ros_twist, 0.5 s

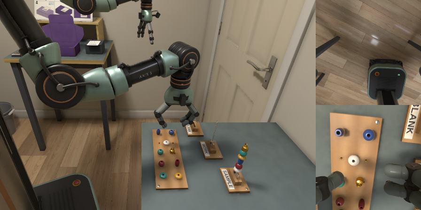R 483 -376 83, 0 0 -100, 96 -26 0, 46, tips 0 -38 137, 12 25 130, -12 25 130. L 657 237 208, 0 0 -100, 0 -100 0, 126, tips 0 75 145, 12 -74 147, -12 -74 147. Base. Camera 154 -836 502, 42 74 -52, 88 -46 4

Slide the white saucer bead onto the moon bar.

right_twist: {linear: {x: -0.048, y: 0.005, z: -0.064}, angular: {x: 0.00, y: 0.00, z: 0.13}}
right_gripper: {position: 0.028}
right_thumb: {thumb_x: 0.000, thumb_y: 0.020, thumb_z: -0.006}
right_index: {index_x: 0.000, index_y: -0.005, index_z: 0.001}
right_middle: {middle_x: 0.000, middle_y: -0.005, middle_z: 0.001}
left_twist: {linear: {x: 0.000, y: 0.000, z: 0.000}, angular: {x: 0.00, y: 0.00, z: 0.00}}
left_gripper: {position: 0.126}
left_thumb: {thumb_x: 0.000, thumb_y: 0.000, thumb_z: 0.000}
left_index: {index_x: 0.000, index_y: 0.000, index_z: 0.000}
left_middle: {middle_x: 0.000, middle_y: 0.000, middle_z: 0.000}
cmd_vel: {linear: {x: 0.000, y: 0.000}, angular: {z: 0.000}}
